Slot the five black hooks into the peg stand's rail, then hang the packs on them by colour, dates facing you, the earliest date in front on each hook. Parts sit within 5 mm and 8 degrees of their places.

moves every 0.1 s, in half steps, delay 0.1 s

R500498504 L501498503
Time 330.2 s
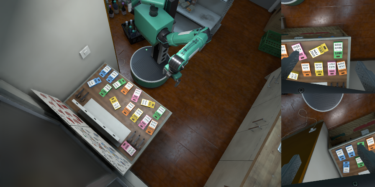C568 R475723504500600500561500421110e465711587 L552761380500600499561500421110e608732449

R500500504 L500496504
L500494504
Re497492501 L500490504e499492497
L501486503e499488497
Re496484504 L501482503e499484497
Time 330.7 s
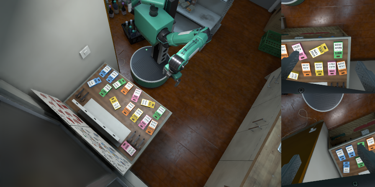C568 R475723504500600500561500421110e465711587 L552760380500600500561500421110e608732449

Re495482506 L501480503e499482497
Re492478507 L500476504e499478497
Re492476507 L500472504e499474497
R501500503e492472507 L500468504e498472499
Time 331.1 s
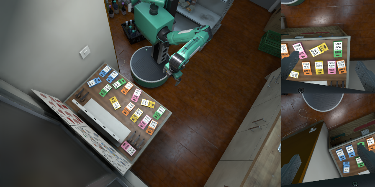C568 R475723505500600500561500421110e464707589 L552756380500600500561500421110e608728449

Re491470509 L501466503e498468499
Re490466511 L501464503e499466497
R500500504e490464511 L501460503e499464497
Re490462511 L500458504e499460497
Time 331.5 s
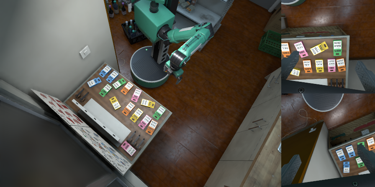C568 R475723504500600500561500421110e462701591 L552749380499600500561500421110e608721449

Re489462508 L500456504e498458499
Re489460508 L500454504e498458499
Re490460506 L501454503e496458498
Re488460505 L501452503e496458498
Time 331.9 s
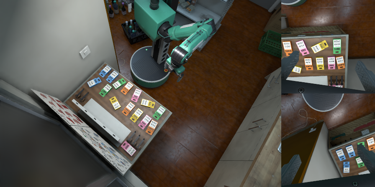C568 R475723504500600500561500421110e460692593 L552741380499600500561500421110e608713449

Re489460504 L500450504e496456498
Re489460504 L500450504e496456498
Re490460502 L500450504e496456498
Re490460502 L501450503e496456498
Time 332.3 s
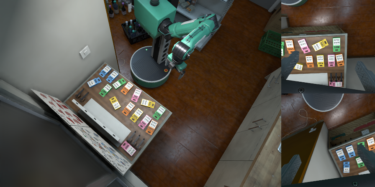C568 R475723504500600500561500421110e458684595 L552731380499600500561500421110e608704449

Re491460500 L500452504e496456498
Re491460500 L500454504e498458499
Re492460498 L500456504e499458497
Re492460498 L501454503e499458497
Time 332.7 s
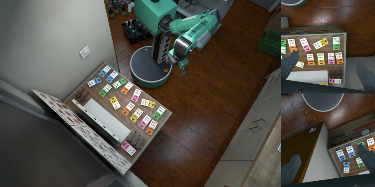C568 R475723505500600500561500421110e456676596 L552721380499600500561500421110e607694449

Re493460496 L503456504e499458497
Re493460496 L503456504e499458497
Re494460495 L500458504e499458497
Re494460495 L500458504e499458497
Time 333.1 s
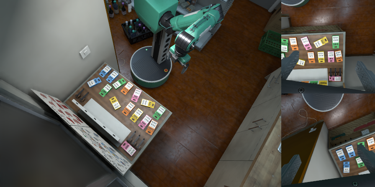C568 R475723505500600500561500421110e455667596 L552713380500600500561500421110e608686449

Re495460493 L500462504e501460498
Re495460493 L500464504e501460498
R501496503e495466493 L500468504e501466498
Re495472493 L500470504e499472497
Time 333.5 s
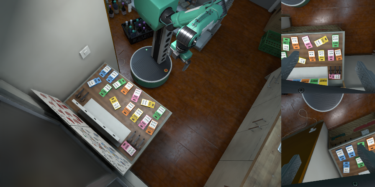C568 R475723505500600500561500421110e454659595 L552705380500600500561500421110e608677449

Re496478494 L501474503e499478497
Re496482494 L501476503e496480498
Re498486495 L500480504e496484498
L500484504e498488499
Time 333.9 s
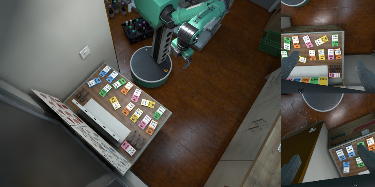C568 R475723504500600500561500421110e453654594 L552700380500600500561500421110e608672449

L500488504e499492497
Le499496497
hold
hold
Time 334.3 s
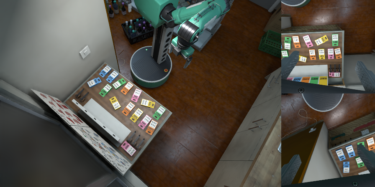C568 R475723504500600500561500421110e453652594 L552698380500600500561500421110e608670449

hold
B500501500
B501506499
B502513499
B503520498
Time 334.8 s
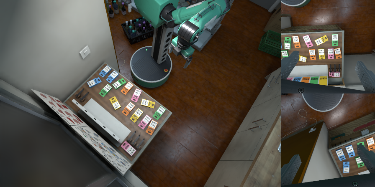C568 R475723504500600500561500421110e453652593 L552698380500600499561500421110e609670448

B504527497
B505534496
L504498500 B506541496
B507546495
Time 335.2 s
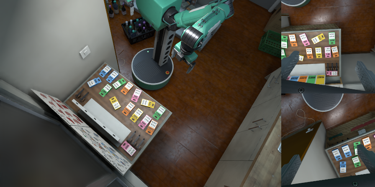C568 R479723495500600500561500421110e459652584 L555698370500600499561500420110e613670438

B507551494
B508556494
B509560494
B510564493
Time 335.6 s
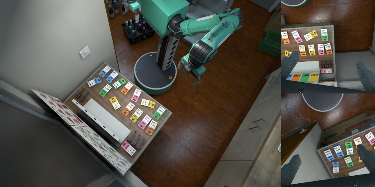C568 R489723478500600500559500420110e470652567 L563698351500600499559500420110e621670419

B510566493
B510569493
B510570493
B510570492
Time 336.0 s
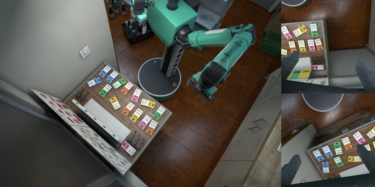C568 R500723454500600500558500418110e483652545 L572698326500600500558500418110e632670393

B510569492
R499498506 B510568493
B510567493
B510564493
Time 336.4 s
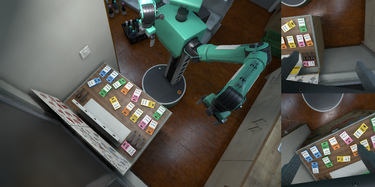C568 R513723430500600500556500417110e497652521 L581698300499600500556500417110e642670366

B509561493
B508556494
B507552495
B507547495
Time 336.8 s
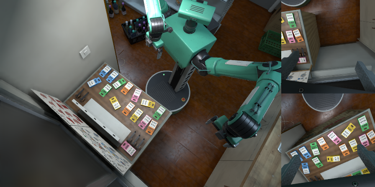C568 R522723408500600500554500416110e508652499 L589698277499600500554500416110e651670341

B506541495
B505534496
B504528497
B503521498
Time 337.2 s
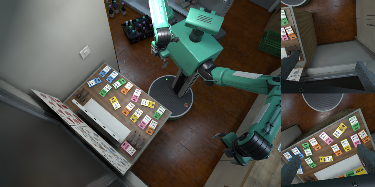C568 R529723393500600500553500415110e516652485 L594698261499600500553500415110e657670325

B502514499
hold
hold
hold
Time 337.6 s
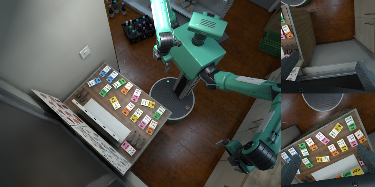C568 R532723387500600500553500415110e519652479 L596698255499600500553500415110e659670319

hold
hold
hold
R501502498499506493500e472512497 L496506500498502504500
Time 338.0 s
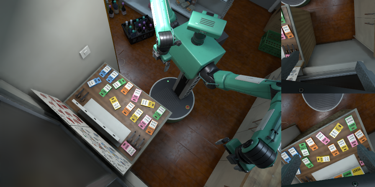C568 R531723388500600500553500415110e519652479 L595698256500600499553500415110e659670319

R499508502496512487500e446524500 L487510503497502505500e511518483
R493512501495520479500e430532500 L482510504496502507500e514526476
R491514495495524475500e431536499 L483512503498504508500e513526475
R491514491496526473500e442532500 L484518501498504508500e512522481
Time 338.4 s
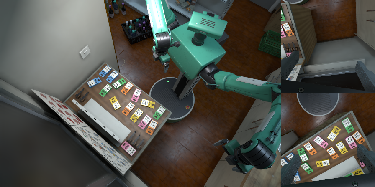C568 R531724387508600498546494411110e510656479 L593700255496600498552500415110e661673316

R494514490496526473500 L483522498497504510500e510518485
R496514489496528473500 L480524499496504512500
R495512488496528473500 L477528502498506513500
R493512487496528473500 L474528503498506513500
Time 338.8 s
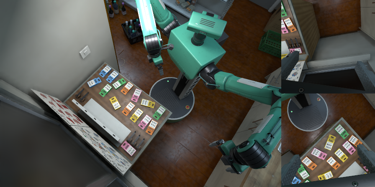C568 R529727384527596491526484405110e500661480 L589704254489599497549503413110e663677313

R492512485496526473500 L472530502497506514500
R490512484497526474500 L474530503497504514500
R493510483497528474500e475520501 L475530505500504513500
R494510481497528474500e477520502 L477530506500504513500
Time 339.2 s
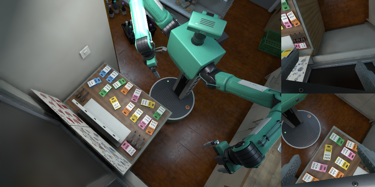C568 R527730380542589482503479402110e493667481 L583711254480598496545506411110e667682310

R492510480498526472500e473524500 L477530506500504513500
R490510479498526472500 L477530506498504513500
R489510478500528473500 L474532507498504513500
R489510478500528473500 L476532508500504513500
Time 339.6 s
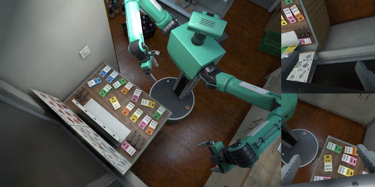C568 R526732375554579472480480404110e488671482 L578718254471596497542510410110e669688307

R489510477500526473500 L477530511502504514500e510528485
R489510477500526473500 L478530509502504514500
R488510476500526473500 L477530511500502513500
R486512475503528472500 L478532511500502513500
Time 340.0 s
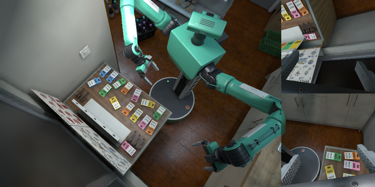C568 R523735370562568461459486410110e482677482 L573725255462592498538514409110e672694304

R487514473503526472500 L478530513503502513500
R487514473503526472500e476528490 L478530513503502513500
R486514470503526472500e478528491 L479530514503502513500
R486514470503526472500 L478530516502502514500
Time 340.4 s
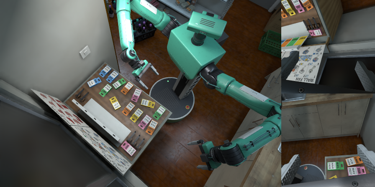C568 R520738364566556450441498419110e477683481 L568732257453589500535519408110e674701300

R487514473503526472500 L478530516503502515500
R485516472505526473500 L478528516504502513500e506532488
R485518472505526473500 L480530517504502513500
R486518470506526471500 L480530517504502513500
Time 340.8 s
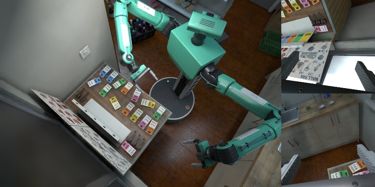C568 R517741357566545439428514432110e472690479 L563739260445583503532525408110e676709298

R486518470506526471500 L480530517504500513500
R487520469506524471500 L480528517504500513500
R486520470505524473500 L481528520505500512500
R488520471506526471500 L478530520505502512500
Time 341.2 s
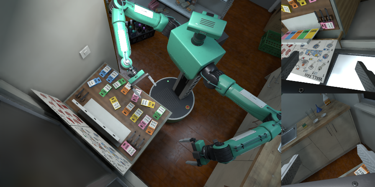C568 R513745350562534429422532447110e467698477 L559745262437577506529530409110e678716296

R488520471506526471500 L478528520504502511500
R488522471506524471500 L478526520504502511500
R488522471507524472500 L478526520506502510500
R488522471508524471500 L478526520506502510500
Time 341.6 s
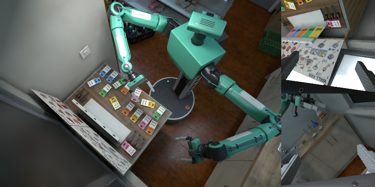C568 R510750343554525420422550463110e462709474 L554751266431572509525536410110e678721294

R487522473508524471500 L477524520504504509500
R486520475508524471500 L476524521505504507500
R485518477507524472500 L475524523505504507500
R482516478506524471500 L476524521506504505500
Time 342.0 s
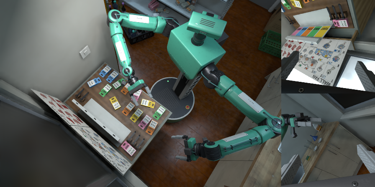C568 R507755337545520413430568480110e459721472 L549757269427567514521541411110e677726292

R479514480506524471500 L476524521504504504500
R473514482505526473500 L475526519504504504500
R468512484505526473500 L477526520505506503500
R463512488505526473500e497590501 L476524517505504503500
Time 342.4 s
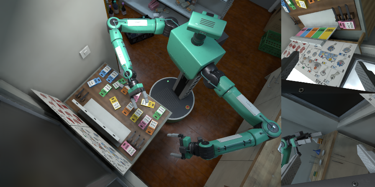C568 R503758331533516407443582494110e456737471 L543763273425564519516545412110e674733289

R457510492504528475500e502592501 L475524514506502501500
R455510495504528475500e506596501 L472526511
R453506496502528474500e510588498 L472524506504500497500
R456508498503528472500 L472524506
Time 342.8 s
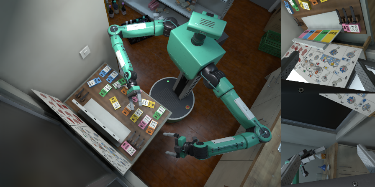C568 R494761329517515403459591507110e456755471 L538768275425563523514549414110e668747285

R458508499501526471500 L472524506502500496500
R458510503501526471500 L473526504503500495500
R453514508504526471500 L473524504502498492500
R451518513504526471500 L471524503502498492500
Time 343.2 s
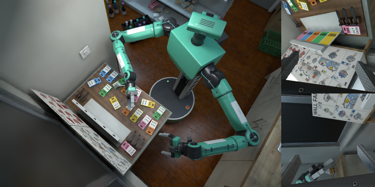C568 R485763328501515401480597514110e459770471 L532774275427564524516550415110e660760282

R446520518503524472500 L471524503502498492500
R444524521505526473500 L474524503502496492500
R443524525505526473500 L477518502500496491500
R443528532506526471500 L481516502500496491500
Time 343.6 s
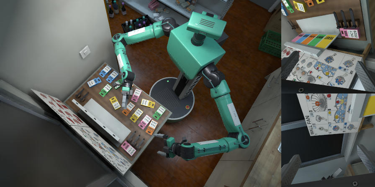C568 R473768331487519403504598519110e461779473 L526780275431568524520551416110e652768280

R443530534505524473500 L484514501502496492500
R451526531505522478500 L486514502501496494500
R462520526504516484500 L487510500501498494500
R483510516503510490500 L492506503
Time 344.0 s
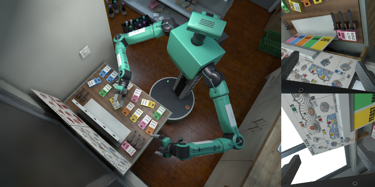C568 R462774337475526407526595519110e463784477 L522783275434572523525550417110e645772280

hold
R503498504 L501498503
hold
R501498503
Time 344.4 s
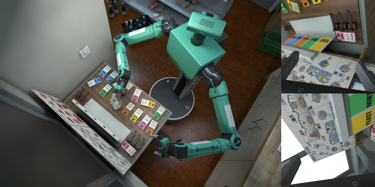C568 R459776339472528408531593519110e464785478 L521784275435573523527550418110e643773279

hold
R500496504 L502496505
hold
L502496505
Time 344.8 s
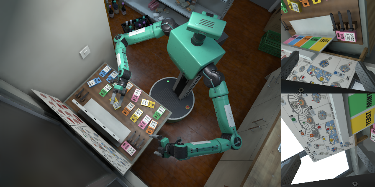C568 R459775339472528408531593519110e464785478 L521784275435573523526550417110e643773279

hold
hold
R485512486503504490460 L482516509497494496460
R469526469504508479460 L462534517492490494460
R452540458506514471460 L445552524488486489460
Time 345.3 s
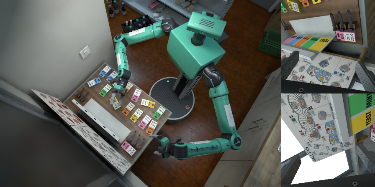C568 R458776338472530409533592520105e464785477 L520785275436573522528549418100e642773279

R440546463506516467460 L439558523485482486460
R432548479506518465465 L436560524483478485473
R428548497506520465500 L438558525483478485500
R427546517506522465500 L440560526484478487500
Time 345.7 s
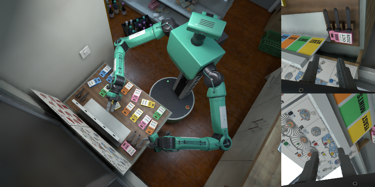C568 R446786330470540413555581519034e465786469 L507797279441581507542538418033e629780279

R427546528506522465500 L442562522484478487500
R427544537506522467500 L443564520482478486500
R429542542506524470500 L444564523482478486500
R429540547506526470500 L444566521482478486500
